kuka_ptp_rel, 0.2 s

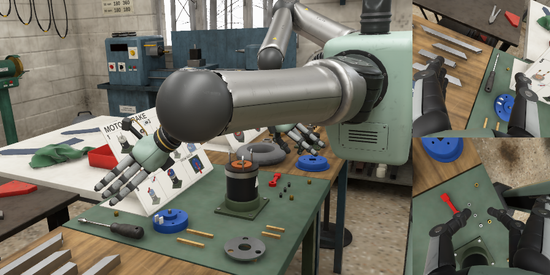R joints 120 23 -119 136 -72 29 36, 288 -180 140, -29 -29 -91, -91 39 16, 30, tips 0 -28 145, 23 99 132, 0 19 146, -23 103 129. L joints 106 72 -105 136 -70 -47 -102, 553 338 204, 77 16 -62, 29 -95 12, 126, tips 0 76 145, 23 -74 147, 0 -74 147, -23 -74 147. Torso joints 717. Base. Camera -50 987 543, 47 -84 -28, -88 -48 -5

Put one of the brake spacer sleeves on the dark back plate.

R: PTP_REL {A1 -2.83, A2 0.34, A3 -2.76, A4 0.15, A5 -0.63, A6 -2.21, A7 4.53}
R: GRIP(27.0)
R: SET_thumb({thumb_x 0.0, thumb_y 1.0, thumb_z 1.5})
R: SET_index({index_x 0.0, index_y 1.2, index_z -0.7})
R: SET_middle({middle_x 0.0, middle_y 10.3, middle_z 3.1})
R: SET_ring({ring_x 0.0, ring_y 0.5, ring_z -1.5})
